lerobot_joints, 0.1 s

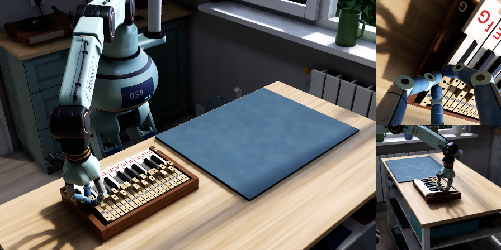R joints 42 70 42 5 70 -133, 481 -451 72, -7 8 -99, 3 100 8, 10, tips 0 -3 144, 16 6 146, -17 7 146. Torso joints 307. Base. Camera 1325 -843 837, -64 56 -52, 66 75 -1
{"j1.pos": 42.5, "j2.pos": 70.0, "j3.pos": 42.4, "j4.pos": 4.7, "j5.pos": 69.9, "j6.pos": -132.8, "grip.pos": 7, "thumb_x.pos": 0.0, "thumb_y.pos": -2.9, "thumb_z.pos": 143.9, "index_x.pos": 16.4, "index_y.pos": 6.2, "index_z.pos": 146.0, "middle_x.pos": -17.3, "middle_y.pos": 6.8, "middle_z.pos": 145.8, "t1.pos": 307.0, "forward.pos": 0.0, "left.pos": 0.0, "turn_left.pos": 0.0}

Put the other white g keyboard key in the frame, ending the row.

{"j1.pos": 42.7, "j2.pos": 70.0, "j3.pos": 43.3, "j4.pos": 5.2, "j5.pos": 68.6, "j6.pos": -133.8, "grip.pos": 0, "thumb_x.pos": 0.0, "thumb_y.pos": -2.8, "thumb_z.pos": 143.6, "index_x.pos": 7.4, "index_y.pos": 5.2, "index_z.pos": 142.0, "middle_x.pos": -9.1, "middle_y.pos": 5.0, "middle_z.pos": 142.9, "t1.pos": 307.0, "forward.pos": 0.0, "left.pos": 0.0, "turn_left.pos": 0.0}
